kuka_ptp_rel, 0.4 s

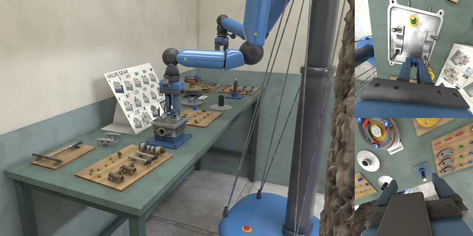R joints 20 28 81 0 -108 -20, 562 -394 265, 0 0 -100, 0 -100 0, 94. L joints 32 -4 97 0 -93 -111, 357 392 122, 0 0 -100, 98 20 0, 21. Torso joints 845. Base. Camera -434 1403 484, 57 -76 -30, -80 -60 0

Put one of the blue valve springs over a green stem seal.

L: PTP_REL {A1 -0.05, A2 -0.02, A3 -0.14, A4 -0.01, A5 0.19, A6 0.05}
L: GRIP(35.6)
